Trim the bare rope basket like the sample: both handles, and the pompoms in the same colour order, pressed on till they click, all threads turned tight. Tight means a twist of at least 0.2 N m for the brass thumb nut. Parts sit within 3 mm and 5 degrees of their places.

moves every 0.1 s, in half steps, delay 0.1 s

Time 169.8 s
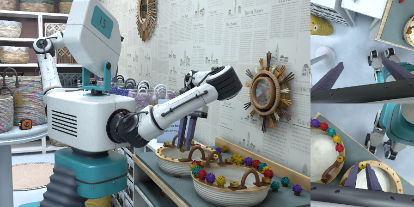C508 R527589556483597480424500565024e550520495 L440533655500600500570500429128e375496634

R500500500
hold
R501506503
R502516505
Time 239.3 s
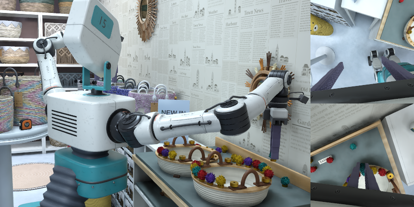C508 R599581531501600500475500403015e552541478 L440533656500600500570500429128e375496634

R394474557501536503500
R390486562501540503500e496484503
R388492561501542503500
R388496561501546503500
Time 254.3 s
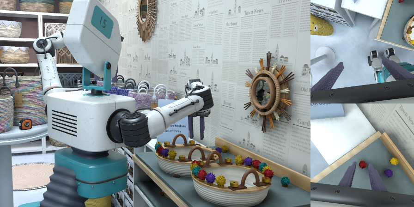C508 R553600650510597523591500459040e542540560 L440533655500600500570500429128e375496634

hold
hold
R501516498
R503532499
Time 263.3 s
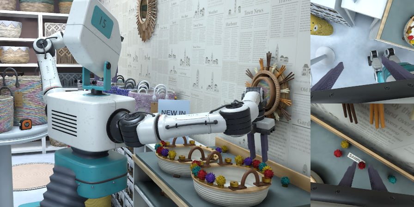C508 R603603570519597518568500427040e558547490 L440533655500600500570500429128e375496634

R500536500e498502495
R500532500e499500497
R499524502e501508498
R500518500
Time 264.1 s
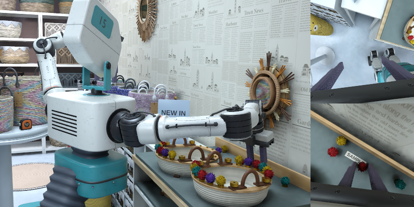C508 R603612570519597518568500427040e558549490 L440533655500600500570500429128e375496634

R500500500500500500460
hold
hold
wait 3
R496484500
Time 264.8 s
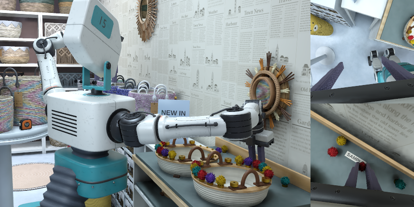C508 R603612570519597518568500427018e558549490 L440533655500600500570500429128e375496634

R488456501
R470432503500496500500
R443420503500488500500
R423422502500480500500
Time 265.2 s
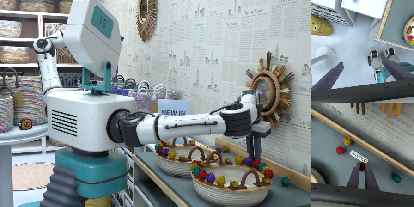C508 R596599570518596519571500430015e557546488 L440533656500600500570500429128e375496634

R410432503500476500500
R400444504499474502500e491480487
R395454506499474502500e491478491
R397470505499476502500
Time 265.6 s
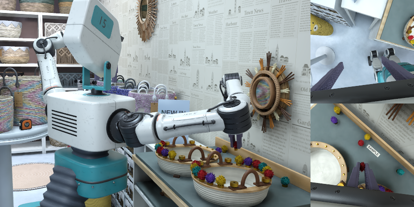C508 R574586571515596522583499445015e555542485 L440533655500600500570500429128e375496634

R410490503499482502500
R437514502499490502500
R470534501
R493534501501498503500
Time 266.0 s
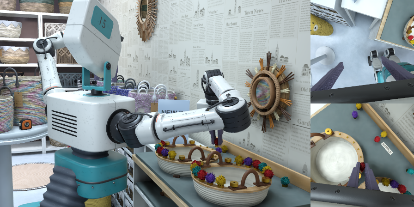C508 R560588571513596523588499452015e555542484 L440533655500600500570500429128e375496634

hold
hold
hold
R500514500
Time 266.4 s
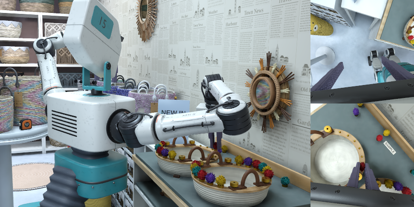C508 R560590571513596523588500453015e555543483 L440533655500600500570500429128e375496634

R500526500
R501526498
R501518498
R500518500
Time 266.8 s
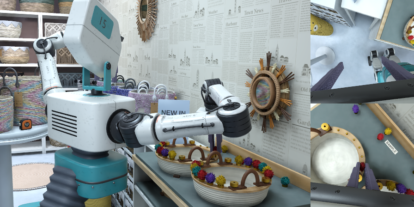C508 R561595571513596523588500453015e555545482 L440533655500600500570500429128e375496634

R500520500
R500524500
R500528500
R500530500496500503500
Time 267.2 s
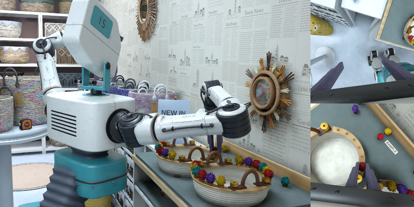C508 R561596571513596524588500453021e555546482 L440533655500600500570500429128e375496634

R500520500
R500514500
R500508500
R500504500
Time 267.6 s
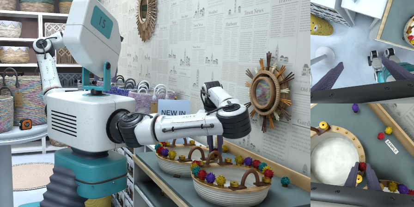C508 R561596571513596523588500452024e555546482 L440533655500600500570500429128e375496634

R499500502
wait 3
R500500500500500500515
hold
hold
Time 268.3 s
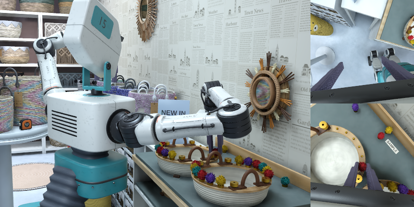C508 R561596571513597523588499452025e555545482 L440533655500600500570500429128e375496634

hold
hold
hold
R504484502
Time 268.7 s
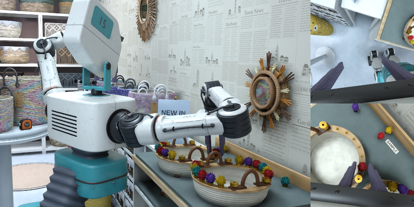C508 R561596571513597523588500452040e555545482 L440533655500600500570500429128e375496634

R508456506e500478509
R525442517502506501500
R555444534503518499500
R577466547504532495500
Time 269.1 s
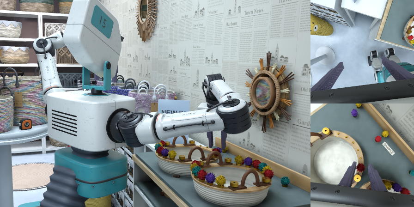C508 R565586574513596523586500449040e556540488 L440533655500600500570500429128e375496634

R587494554507542495500
R591518556508548493500e509488558
R593534556507550490500
R589544555507550490500
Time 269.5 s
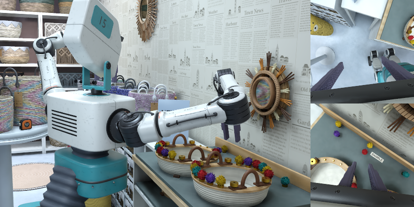C508 R584586586524595521565500424040e558538501 L440533655500600500570500429128e375496634

R584554550506546492500
R569556541504538491500
R549550528504524493500
R528534516502512496500
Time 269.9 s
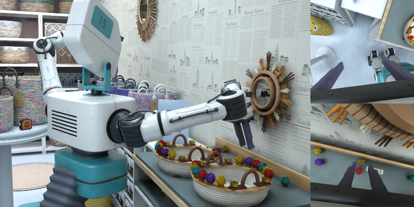C508 R600597596535593514539500408040e560541514 L440533656500600500570500429128e375496634

R511516505501506498500
R502504501
hold
hold
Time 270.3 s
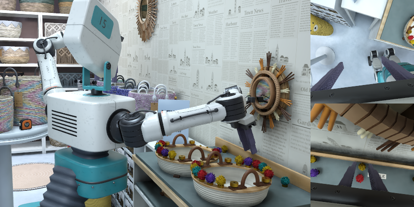C508 R603600597536592513535500406040e560541516 L440533655500600500570500429128e375496634

R498516499
R497532496
R499540497
R499538497
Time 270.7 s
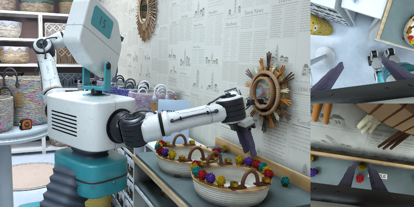C508 R603605597537592513535500406040e560544515 L440533655500600500570500429128e375496634

R498532499
R498526499
R500516500
R500510500
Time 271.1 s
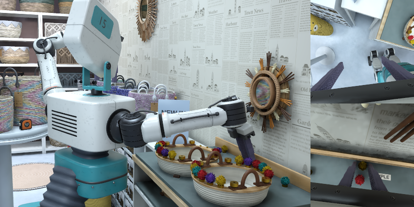C508 R602611597537592513535500406040e561546515 L440533655500600500570500429128e375496634

hold
R500502500
hold
hold
R500500500500500500460
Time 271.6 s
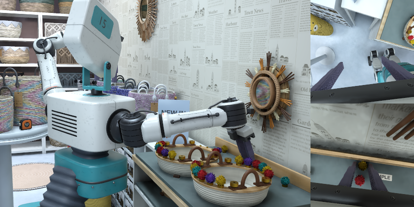C508 R602612597536592514535500406040e561546515 L440533655500600500570500429128e375496634

hold
hold
hold
hold
hold
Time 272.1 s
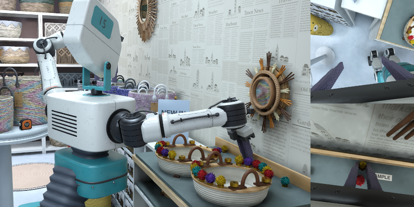C508 R602612597536592514535500406019e561546515 L440533655500600500570500429128e375496634

R498482499
R495452497500498500500e495474493
R478424491500486500500
R456408481500466500500
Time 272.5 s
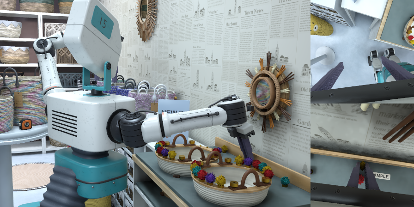C508 R601605596536592514537500407015e560542512 L440533656500600500570500429128e375496634

R435410473500448500500
R417424464499436502500
R404442460499430502500
R397460456499430502500
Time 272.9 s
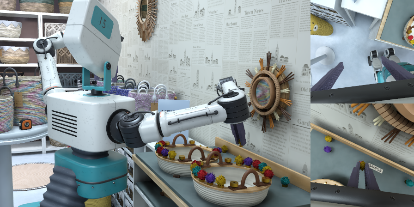C508 R586587590528592528571500430015e558540495 L440533655500600500570500429128e375496634

R399482457499438502500
R410504460499452502500e485514444
R438524472499470502500
R472538489
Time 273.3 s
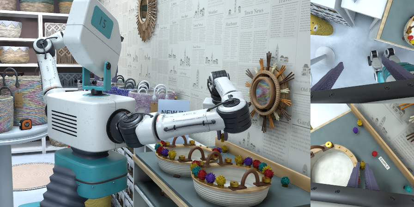C508 R565584581515592537594499465015e555543482 L440533655500600500570500429128e375496634

R494536499
R499518502
hold
hold
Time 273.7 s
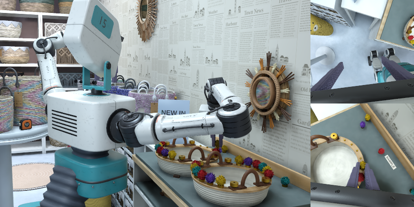C508 R563590580513592537595500467018e555545482 L440533655500600500570500429128e375496634

hold
R501512498
R502522496
R501524498
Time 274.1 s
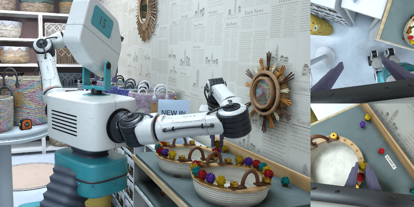C508 R564592580513592537594500467023e555546481 L440533655500600500570500429128e375496634

R500520500
R500518500
R501520498
R501526498
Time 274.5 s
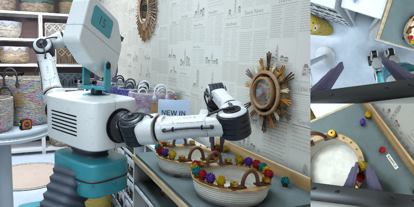C508 R564594580513592538594500467024e555547480 L440533655500600500570500429128e375496634

R501530498
hold
hold
R499522493
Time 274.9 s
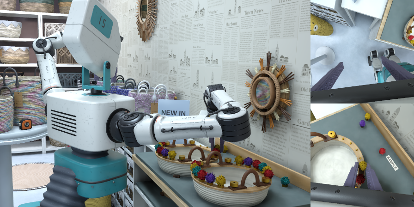C508 R564595581514591540595500467025e555547480 L440533656500600500570500429128e375496634

R497516492
R497512492
R497508492
hold
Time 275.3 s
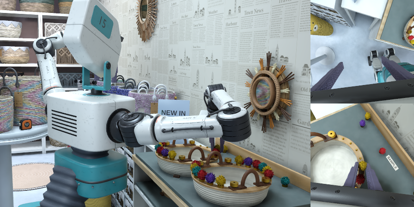C508 R564595580514591539594500467025e555547480 L440533656500600500570500429128e375496634

R498506495
hold
hold
R498510499
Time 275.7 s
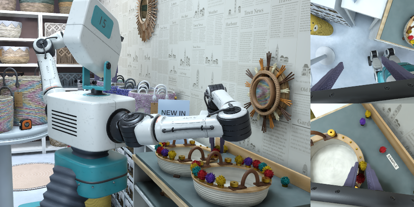C508 R564595580513592537594500467025e555547480 L440533655500600500570500429128e375496634

R497518501
R497524501
R500530500
R500532500
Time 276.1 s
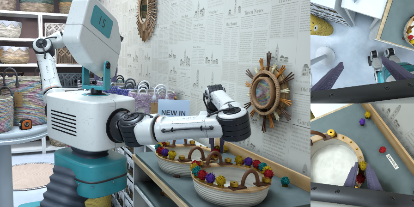C508 R564596580514591539594499467025e555548480 L440533655500600500570500429128e375496634

hold
hold
hold
R497524501
R497514501
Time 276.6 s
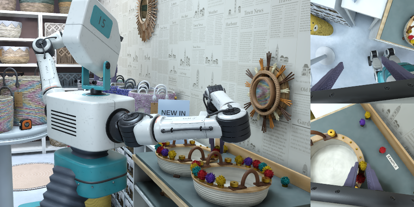C508 R564596580514591539594499467025e555548480 L440533655500600500570500429128e375496634

R499508502
R499502502496498503500
hold
hold
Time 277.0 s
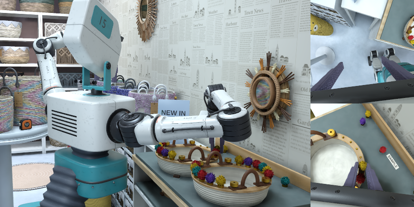C508 R564596580513592537595500468025e555547481 L440533655500600500570500429128e375496634

hold
R499512502
R500522500
R500532500
R500540500
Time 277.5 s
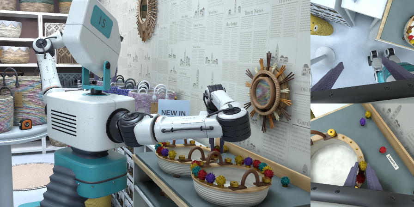C508 R564596580514591539595499467025e555548480 L440533655500600500570500429128e375496634

R498542499
hold
hold
R500540500
R500530500
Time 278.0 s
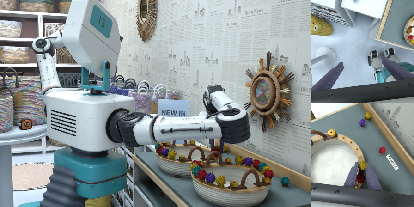C508 R564596580515590540595499467025e554549479 L439533655500600500570500429128e375496634

R500518500e504492511
R500510500e503488512
R499502502
hold
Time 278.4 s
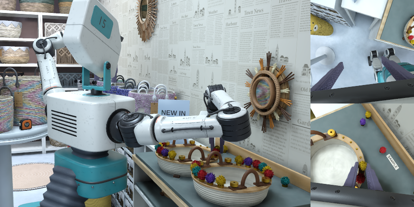C508 R564596580513592538595500468025e555547481 L440533655500600500570500429128e375496634

hold
R500500500
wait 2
R500498500
R500496500
R500494500
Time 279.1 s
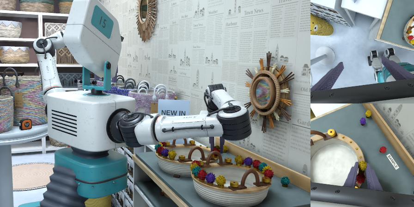C508 R564595580513592537595500468025e555547481 L440533655500600500570500429128e375496634

hold
R500498500
hold
hold
R500490500
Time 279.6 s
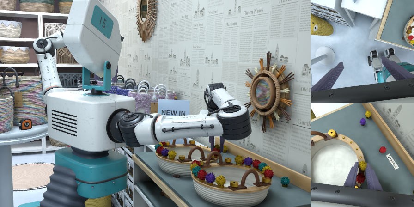C508 R564595580513592537595500468025e555546481 L440533655500600500570500429128e375496634

R500480500
R500478500
R499482502
R499488502
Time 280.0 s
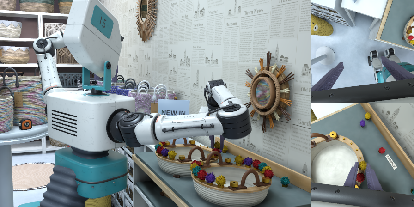C508 R563591580513592537595500468025e555545482 L440533655500600500570500429128e375496634

R500496500
hold
hold
R500512496
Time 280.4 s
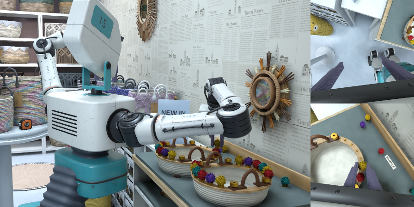C508 R563590580513592537595500468025e555545482 L440533655500600500570500429128e375496634

R499522493
R500522496
R499516497
R500510500
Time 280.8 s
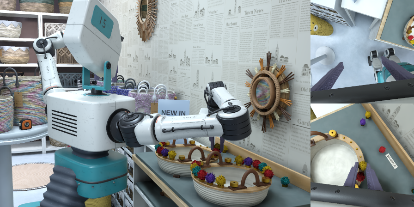C508 R563594579513592537595500468025e555547480 L440533655500600500570500429128e375496634

R500510500
R500514500
R500524500
R500530500
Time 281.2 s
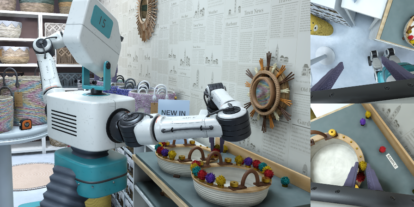C508 R563594579514591538595499468025e554547479 L440533655500600500570500429128e375496634

R500534500
hold
hold
R501528498
R499522497
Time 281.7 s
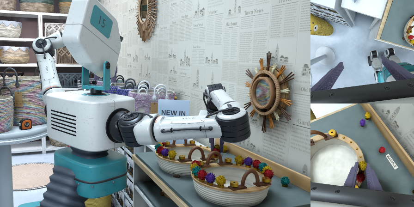C508 R563594579514591539595499468025e554548479 L440533655500600500570500429128e375496634

R499518497
R499514497
hold
R499512497
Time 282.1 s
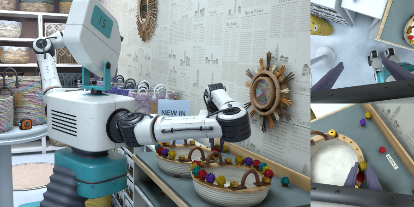C508 R563594579513591538595500468025e554548479 L440533655500600500570500429128e375496634

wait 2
R499502502500500500500
R500492504505500498500
R500486504513500495500
R499488502521500494500
